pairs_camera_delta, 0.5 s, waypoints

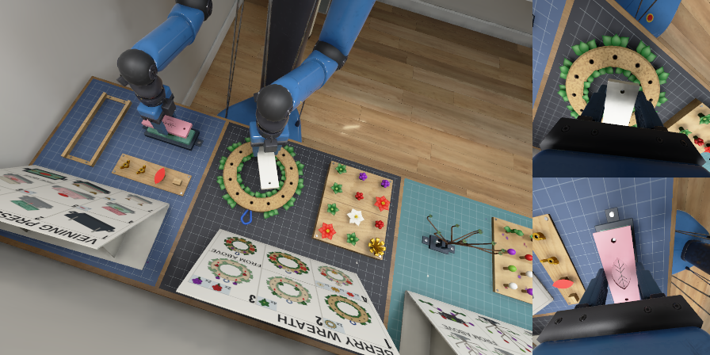R -302 -166 759, -9 33 94, 30 -89 35, 50. L -2 -81 731, -9 33 94, 99 -8 12, 50. Base. Camera 758, 9 -33 -94

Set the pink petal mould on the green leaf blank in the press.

R: position x=-1 y=+3 z=+9 rotation rx=-0.1 ry=+0.0 rz=+0.0 grip=-10 | L: position x=+0 y=+0 z=+0 rotation rx=-0.1 ry=+0.0 rz=+0.0 grip=-10
